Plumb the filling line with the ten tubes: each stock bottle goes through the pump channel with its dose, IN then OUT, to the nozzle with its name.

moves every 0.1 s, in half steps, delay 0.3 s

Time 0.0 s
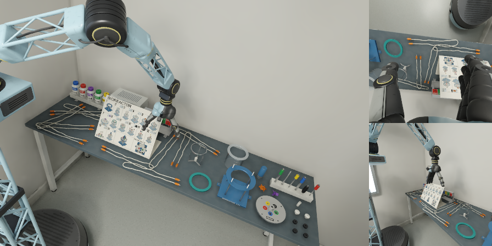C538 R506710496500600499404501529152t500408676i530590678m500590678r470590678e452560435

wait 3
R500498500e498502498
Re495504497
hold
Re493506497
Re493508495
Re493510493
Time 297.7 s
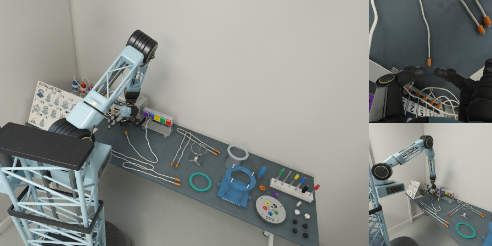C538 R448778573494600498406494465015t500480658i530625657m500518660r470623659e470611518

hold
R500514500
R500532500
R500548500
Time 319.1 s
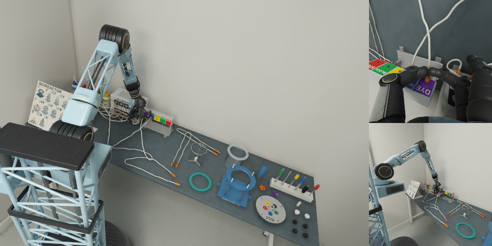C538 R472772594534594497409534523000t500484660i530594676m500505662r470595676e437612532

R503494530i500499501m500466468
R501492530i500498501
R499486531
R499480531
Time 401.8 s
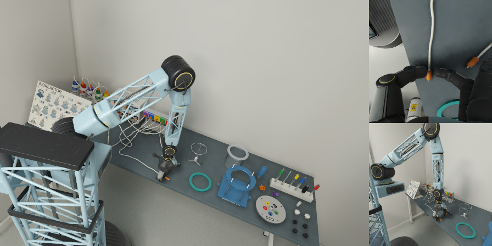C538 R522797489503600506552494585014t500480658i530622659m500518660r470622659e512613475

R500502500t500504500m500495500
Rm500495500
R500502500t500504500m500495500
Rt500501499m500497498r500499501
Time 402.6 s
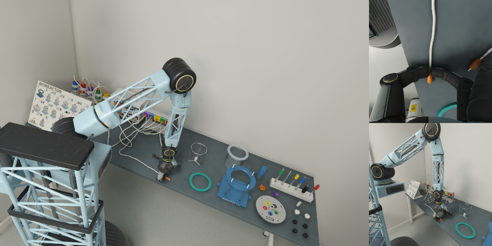C538 R522799489504600506552493585001t500486658i530621660m500510661r470624657e514616475

Ri500499501r500492506
Rm500495497r500495504
R500494498i500502498r500500501
R500478500i500503497r500503498
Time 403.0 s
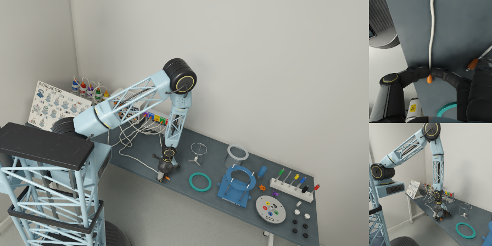C538 R522799490504600507552492585000t500486658i530616664m500509660r470615665e514616473

R500458502i500504497r500504497
R500444502r500505496
R500456502i500506495r500503497
R500480500
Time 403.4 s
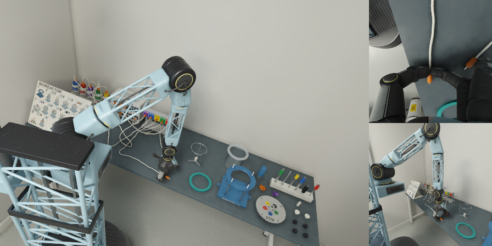C538 R522797489504600506552493585000t500486658i530615665m500509660r470613666e513614474

hold
hold
R489486510500494502500
R477468522501486504500
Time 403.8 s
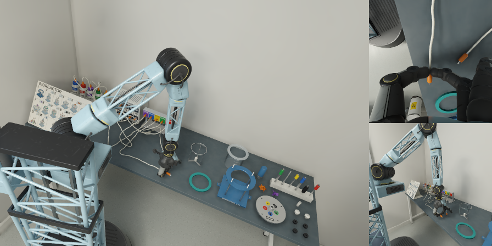C538 R522789490504600506552493585000t500486658i530617664m500509660r470617663e507606474

R463456536499480506500
R451456546500474510500e445462533
R437462561502466512500e449470535
R426470571502462514500
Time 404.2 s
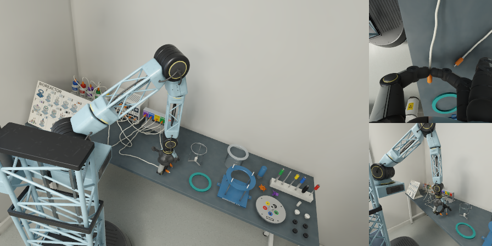C538 R519785493501600506546494589000t500486658i530617664m500509660r470617663e504603475

R421478578505458515500
R420484580507458517500
R419486578509458517500
R419488576512458514500
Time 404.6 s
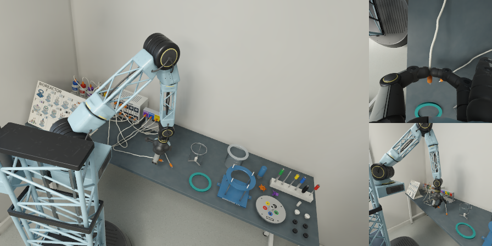C538 R505777506491599506523496597000t500486658i530617664m500509660r470617663e493596483

R417492578514458514500
R417492578516458514500
R419488578518460513500
R419482578520460513500
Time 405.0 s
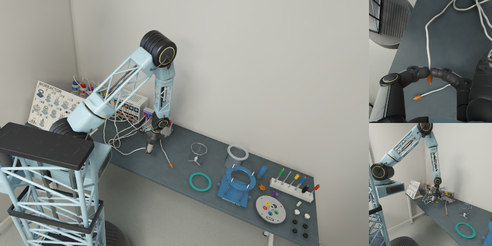C538 R489774521480598507495491600000t500486658i530617664m500509660r470617663e490596487

R421478576524462512500
R423476577526462512500e529522491
R431474584528464512500e530526495
R440472593530464509500
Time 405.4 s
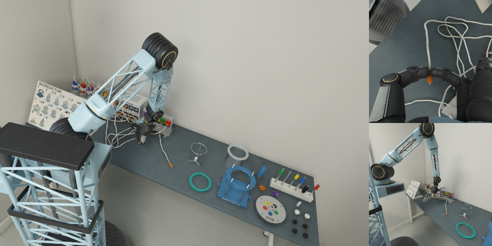C538 R469771540467594511463476590000t500487658i530617664m500509660r470617663e492599489

R453474597532464509500
R466474603534466507500
R469474606535468506500
R469478606535468506500
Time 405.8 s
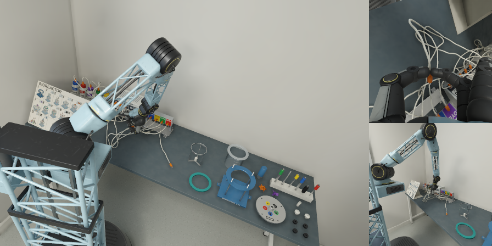C538 R456766556458589518445460573000t500487658i530617664m500509660r470617663e496604489

R470496604535470504500
R473516598535474502500
R479538582527482502500
R488550563516492501500
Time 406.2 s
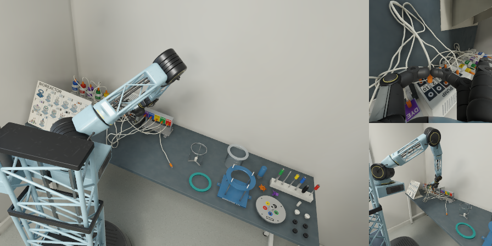C538 R447761581448581527430442541000t500487658i530617664m500509660r470617663e504615491

R494544550508498501500
R499530541
R500514524
hold
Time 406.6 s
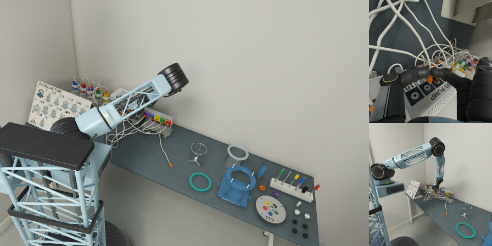C538 R443767596444576532426436523000t500487658i530617664m500509660r470617663e510633498

hold
hold
hold
hold
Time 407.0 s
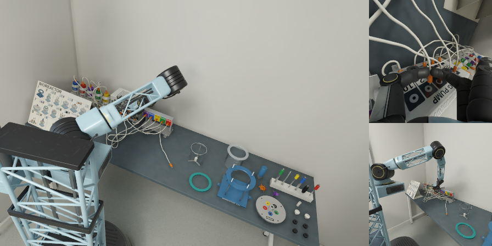C538 R443771602444576533426436522000t500486658i530617664m500509660r470617663e509638502

R504494501496500503500
R509490503492502503500
R511488502488502504500
R509490503488502504500
R505496505r500500501e489494510
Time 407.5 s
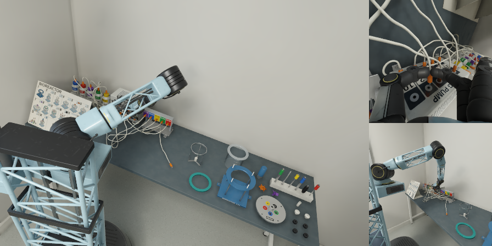C538 R443770602443576532427436523000t500486658i530617664m500509660r470617663e509638501

R501502508r500499501e491500510
R500504510e495506509
R498506512i500503498r500499500e495508509
R498506512r500499501e495506509
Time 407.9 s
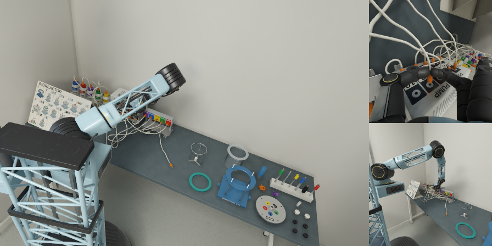C538 R445769602442576528429436528000t500487658i530617664m500509660r470618663e507636503

R498504511e497506507
R501498508504500499500e504502497
R503494506510500496500e509500490
R505492505512498496500i500499501m500494497
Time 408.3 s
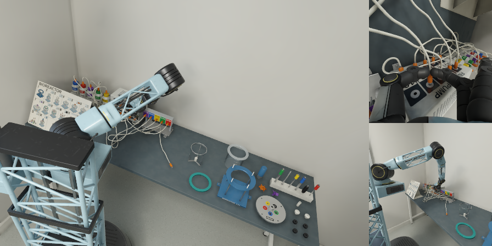C538 R444770605442576528429436528000t500486658i530619662m500509660r470616664e506637505

R505492505512498496500t500504498i500498501r500499501
R505494507508500497500t500505497i500498502m500493496r500498501
Rt500506496i500498502m500492496
R503496508502500500500i500495504m500491495
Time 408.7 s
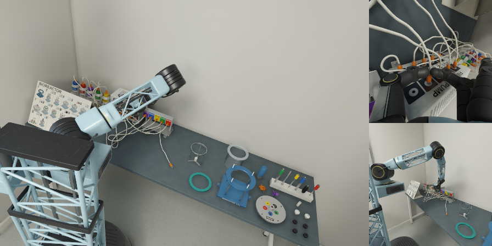C538 R444770605443576531427436524000t500486659i530619662m500509660r470615665e507638504

R505498507t500507496i500497502r500496503
R505498507t500508495m500490494r500494504
Ri500501499m500489494r500493504
R504498510r500497502
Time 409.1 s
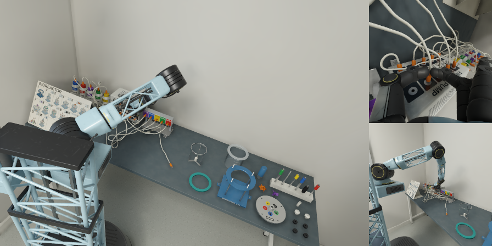C538 R444769605443576533427436522000t500486659i530614666m500509660r470613666e508638502

R508498513t500509495i500505496m500488493
R511498520t500509494m500487492r500503498
R514498524t500510494i500506495m500486492
R514498526m500485491r500502498
